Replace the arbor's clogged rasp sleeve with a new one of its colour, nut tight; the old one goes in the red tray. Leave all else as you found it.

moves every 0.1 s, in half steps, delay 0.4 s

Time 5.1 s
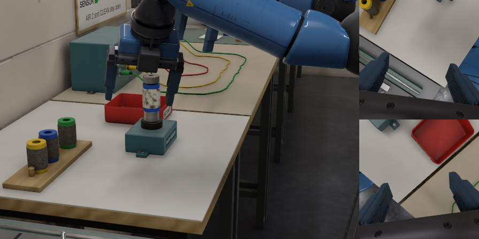C518 R510572619480598500431486571094e584542577 L484572499482591537598513514094e570540464

hold
R500504500 L500504500
R500514500e500516500 L500514500e500516500
R500528500e500532500 L500528500e500532500
R500542500e500540500 L500542500e500542500
R500550500e504542498 L500550500e502542499
R502550499e504542498 L500550500e502542499
R500542500e500540500 L500542500e500540500
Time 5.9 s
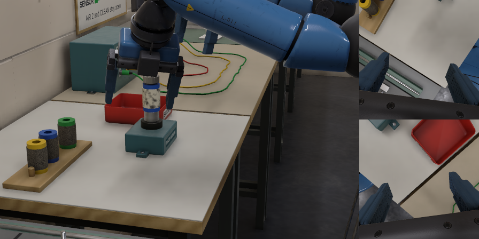C518 R510575619480598500431486571094e584543577 L484574499482591537598513513094e570541464

R500538500e500540500 L502538499e500540500
R500538500e500540500 L502538499e500540500
R500538500e500540500 L500538500e500540500
R500538500e500540500 L500538500e500540500
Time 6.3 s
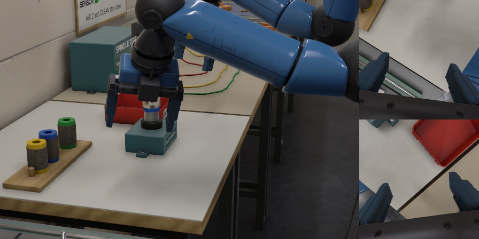C518 R509587619480598500431486571094e585554577 L484586499483591537598513513094e570553463

R500538500e500540500 L500538500e500540500
R500538500e500540500 L500538500e500540500
R500532500e498540501 L500532500e498540501
R500520500e496532502 L500520500e498532501
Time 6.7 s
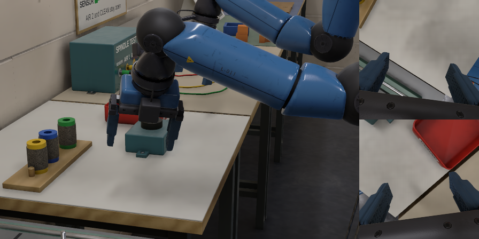C518 R509594619480598500431486571094e585561577 L484594499482591537598513514094e570559463

hold
hold
hold
hold
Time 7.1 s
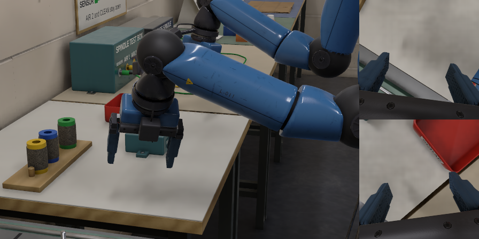C518 R509602619480598500431486571094e585570577 L484602499483591537598513514094e570568463

hold
R500498500499504503468 L502494512497504499462
R498496496497508506500 L501486527496510500500
R497492495492514511500 L501474547491518500500
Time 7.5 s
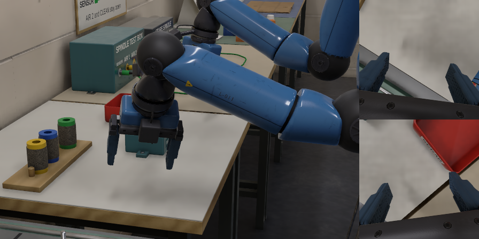C518 R509602619480598500431486571094e584571577 L484602499482591537598513514094e570570464

R494488494491522516500 L503464567489526501500
R492488490490524519500 L505458579487530501500
R492488490487526518500 L504458582487532501500
R492486490488526520500 L502458583487532501500
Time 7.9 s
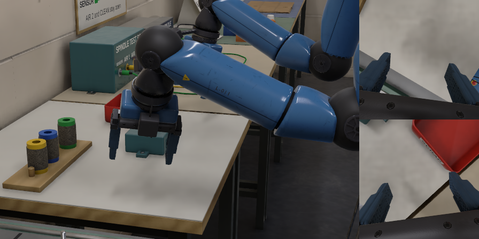C518 R509602618476597499435485574094e585572577 L484600503484592535599514508083e568569465

R492486490488526520500 L502458583487532501500
R492488489488526520500 L504458582487532501500
R491488489488526520500 L504460582487532501500
R492488490488526520500 L502462583487532501500
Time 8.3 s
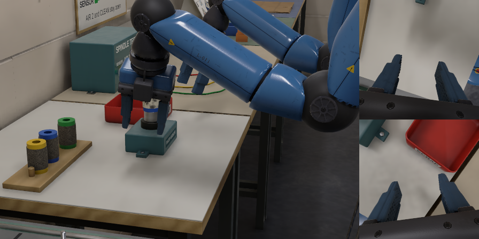C518 R507599616463593497452484586062e589573575 L484591521491595529598514484056e559565473

R492488490488524520500 L502464583485530501500
R492488490488526520500 L502464586485530501500
R491488491488526520500 L503466588487532501500
R491490489488526520500 L502470586487532501500
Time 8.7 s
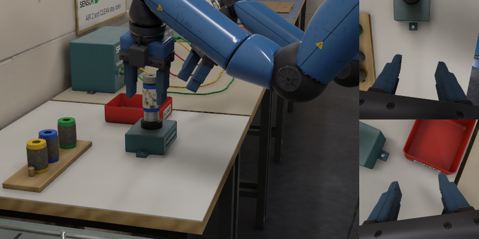C518 R506596614448586498473486595062e595573571 L485582539497598520590511459056e550557486

R493490488490524519500 L501476584487530501500
R494492489491522516500 L502490574489528501500
R493494492492518514500 L502506558492530502500
R497498495496510509500 L500508530496558502500
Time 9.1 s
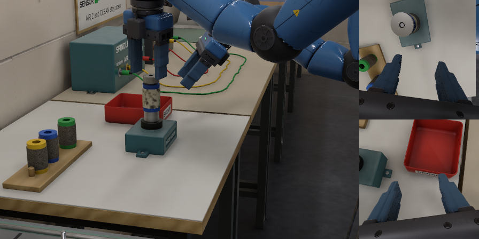C518 R503593612435576503497494600062e603574565 L485574561500600507576504435056e542540506

R499498498 L498502508500590500500
L498500501500606500500
L499500498501602502500
L502500499501564502500
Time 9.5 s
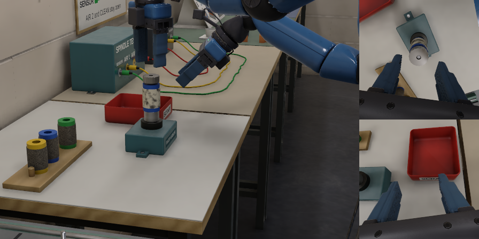C518 R502592610428569508510500599062e608573562 L486574573500600500552500415056e540527516

hold
hold
L500500500
L500500500499500498500
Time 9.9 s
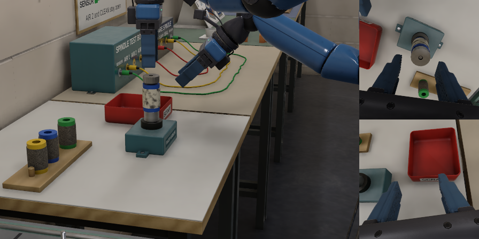C518 R502592610428569508510500599062e608573562 L485574573500600500490500401056e540527516

L500504500500504500500
L501508497502508499500
L503518496502514499500
L502524499500522500500
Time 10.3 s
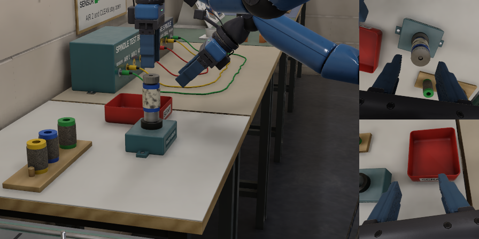C518 R502592610428569508510500599062e608573562 L485574573500600500486500401056e540528516

L502528499500526500500
L502528499500526500500
L502526499500522500500
L502520499500518500500
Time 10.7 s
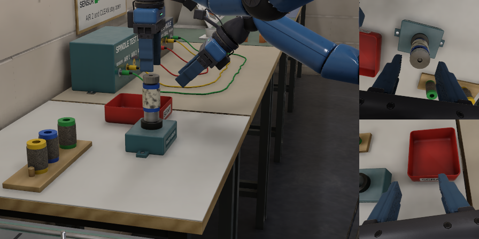C518 R502592610428569508510500599062e608573562 L486577573500600500478501402056e540528516

L500512500500510500500
L500504500500504500500
hold
L500498500500500500468
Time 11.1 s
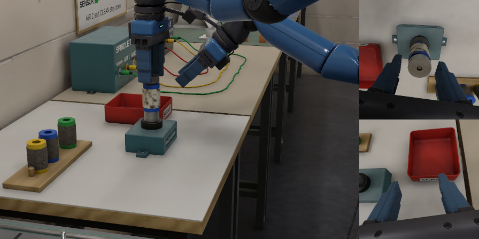C518 R502592610428569508510500599062e608573562 L486583573501600500459500409056e541530515

L500498500
hold
hold
hold
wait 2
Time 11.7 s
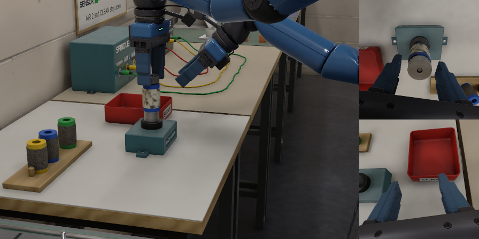C518 R502592610428569508510500599062e608573562 L486584573501600500457500410056e541529515

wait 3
L501500502500460500500
L501500502500418500500
L501500502500404500500
L501500502500404500500
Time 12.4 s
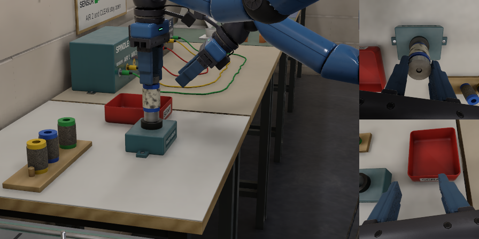C518 R502592610428569508510500599062e608573562 L486584572501600500458500409035e541529515

L501500502500404500500
L501500502500404500500
L501500502500406500500
L501500502499404498500
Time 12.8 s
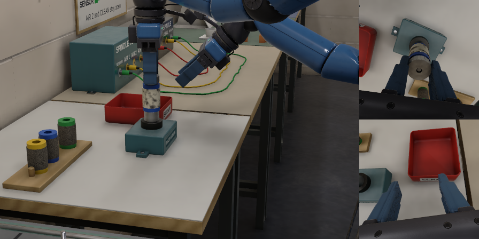C518 R502592610428569508510500599062e608573562 L486584572501600500514500401035e541530515

L501500502499404498500
L501500502499404498500
L501498502499404498500
L501498502499404498500
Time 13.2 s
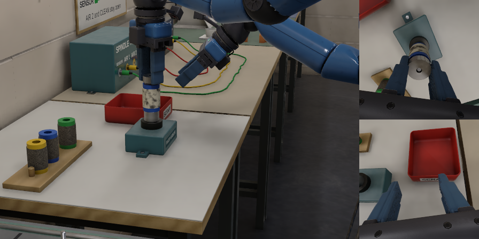C518 R502592610428569508510500599062e608573562 L486584572500600501570500429035e541530515

L501498502500404500500
L501498502500412500511
L501498502500446500500
L501500502500480500500
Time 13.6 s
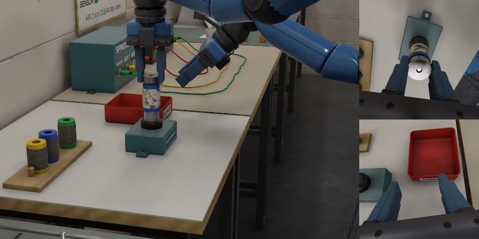C518 R502592610428569508510500599062e608573562 L486584572500600500600500503035e541530515

hold
L500500500500508500500
L499498498500548500500
L501498497500588500500
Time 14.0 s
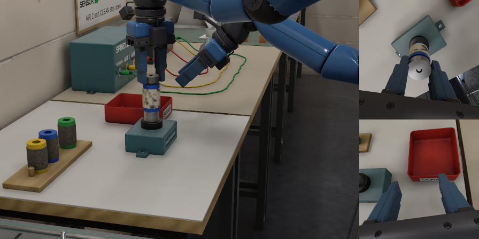C518 R502592610428569508510500599062e608573562 L486584573500600500586500551038e541530515

L502500499500606500500
L500500500500610500500
L500498500502608499500
L500500500502608499500
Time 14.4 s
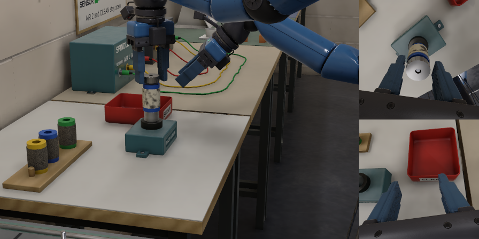C518 R502592610428569508510500599062e608573562 L486583573500600500595500530046e541530515

L500500500500610500500
L500498500500610500500
L500498500500610500500
L502500499500608500500
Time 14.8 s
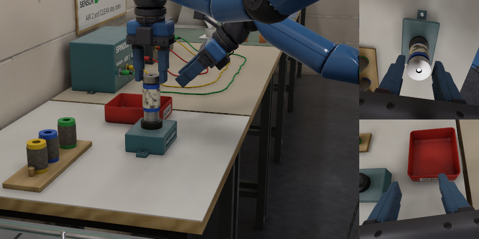C518 R502592610428569508510500599062e608573562 L486583573501600500591499460046e541529515

L502500499502608499500
L500500500502610499500
L500500500501610502500
L500500500501610502500
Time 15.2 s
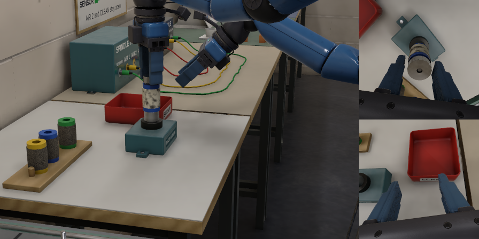C518 R502592610428569508510500599062e608573562 L486583573501600500531500405046e541529515

L500500500500608500500
L500498500500608500500
L500498500500610500500
L502500499500610500500
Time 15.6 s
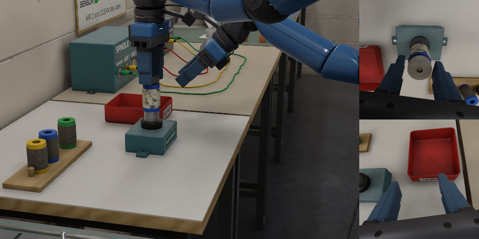C518 R502592610428569508510500599062e608573562 L486584573500600500442500419046e541530515

L500500500500608500500
L500500500500608500500
L500498500501610502500
L502500499500610500500
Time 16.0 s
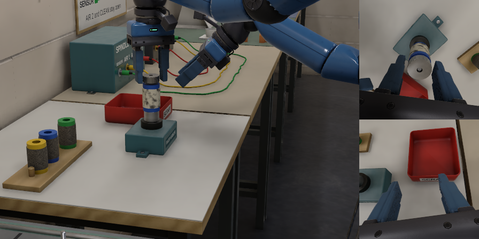C518 R502592610428569508510500599062e608573562 L486584573501600500402501478046e541529515

L502500499500608500500
L500498500502608499500
L500500500502610499500
L500498500501610502500
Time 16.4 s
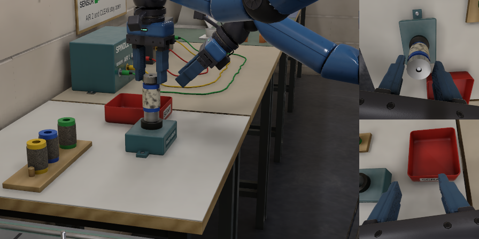C518 R502592610428569508510500599062e608573562 L486584573500600500425500566046e541529515

L500500500501608502500
L500500500500602500500
L500498500500562500500
L500498500500522500500
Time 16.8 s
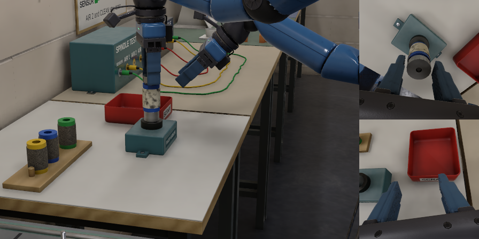C518 R502592610428569508510500599062e608573562 L486584573501600500498500600046e541530515

hold
L500500500500500500478
hold
hold
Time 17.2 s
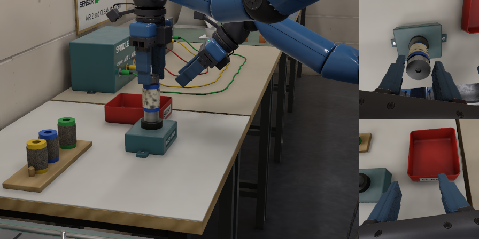C518 R502592610428569508510500599062e608573562 L486583573500600500553500585046e541529515

hold
hold
hold
hold
hold
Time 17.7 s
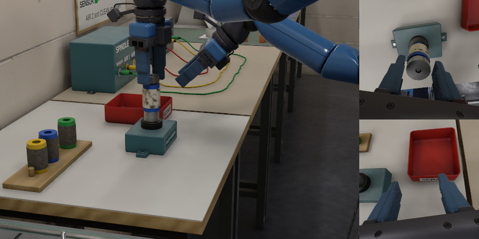C518 R502592610428569508510500599062e608573562 L486584573500600500555500584045e541529515

L503498501500454500500
L503498501500406500500
L503498501500392500500
L503498501500390500500
L503498501500390500500
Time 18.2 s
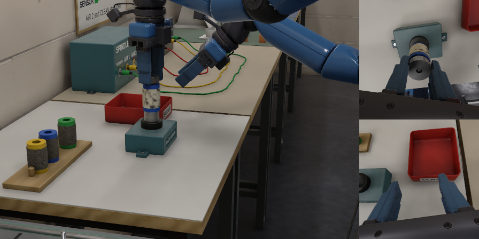C518 R502592610428569508510500599062e608573562 L486584572500600500554500584034e541529515

L503498501500390500500
L503498501500390500500
L501498502500390500500
L501498502499390498500
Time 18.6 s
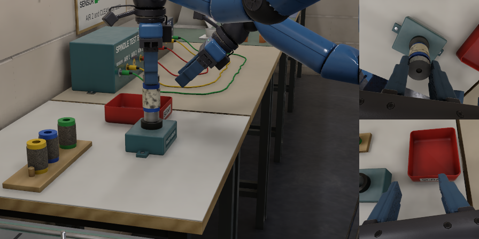C518 R502592610428569508510500599062e608573562 L486584572500600500472500596034e541530515

L501498502499390498500
L501498502499388498500
L501498502499390498500
L501498502499390498500
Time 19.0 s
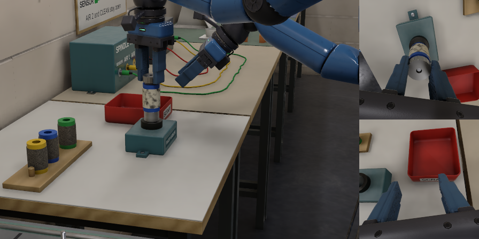C518 R502592610428569508510500599062e608573562 L486583572500600500415500553034e541530515

L501498502499390498500
L501498502499390498500
L501498502499390498500
L501498502499390498500
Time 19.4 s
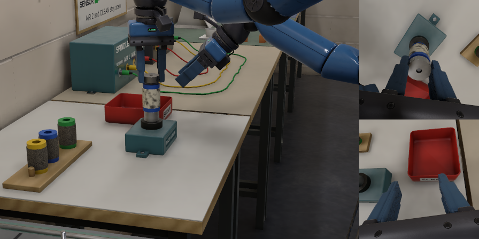C518 R502592610428569508510500599062e608573562 L486583572500600500404500472034e541530515

L501498502499390498500
L501498502500390500500
L501498502500390500500
L501498502500390500500
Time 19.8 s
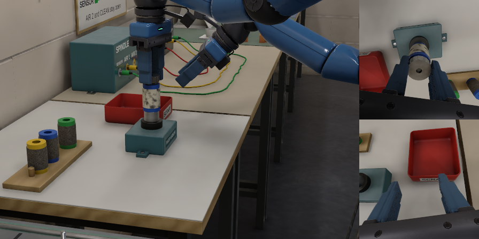C518 R502592610428569508510500599062e608573562 L486583572500600500456500410034e541530515

L501498502500392500500
L501498502500392500500
L500498500499390498500
L500498500500390500500
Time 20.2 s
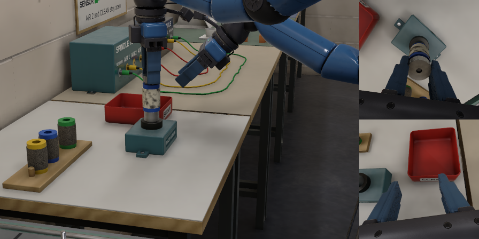C518 R502592610428569508510500599062e608573562 L486583572500600500537500407034e541530515

L500498500500392500500
L501498502499392498500
L503498501499398498511
L503498501500436500500
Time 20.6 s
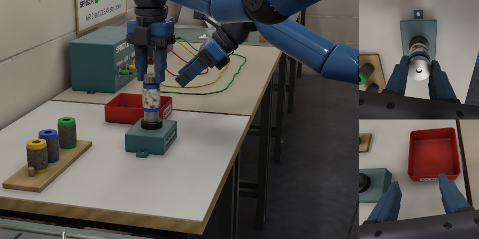C518 R502592610428569508510500599062e608573562 L486583573500600500597500475034e541530515

L503498501500478500500
hold
L502500499500508500500
L499500498500546500500
